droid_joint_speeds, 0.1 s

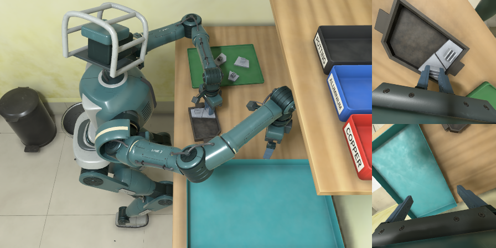R joints 124 35 -105 64 -67 107 -131, 531 -269 259, 0 0 -100, 35 94 0, 110. L joints 93 24 -90 109 93 -89 108, 387 38 36, 0 -1 -100, -40 92 -1, 22. Torso joints 253. Base. Camera 210 -811 1183, 5 56 -82, 100 -9 0

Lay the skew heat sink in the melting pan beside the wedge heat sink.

[0.00, 0.00, 0.00, 0.00, 0.00, 0.00, 0.00, 0.00, -0.01, 0.06, -0.01, 0.05, -0.02, 0.01, -0.01, 1.00, 0.000, 0.000, 0.000, 0.00]
